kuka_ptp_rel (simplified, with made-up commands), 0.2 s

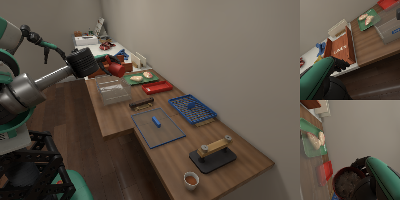R joints 112 4 -105 91 -146 96 -117, 586 31 186, 49 -59 -65, 87 29 39, 72, tips 16 4 125, 21 91 125, 4 91 125, -13 87 122, -27 88 109. L joints -12 62 59 135 79 -101 20, 346 392 202, 0 0 -100, -100 0 0, 96, tips 15 12 123, 21 -106 124, 4 -106 125, -13 -107 122, -28 -104 102. Torso joints 242. Base. Camera 132 -839 560, 55 64 -53, 76 -65 0

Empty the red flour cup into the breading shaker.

R: PTP_REL {A1 0.95, A2 -3.60, A3 -4.09, A4 -1.25, A5 -1.77, A6 0.54, A7 -5.13}
R: GRIP(56.9)
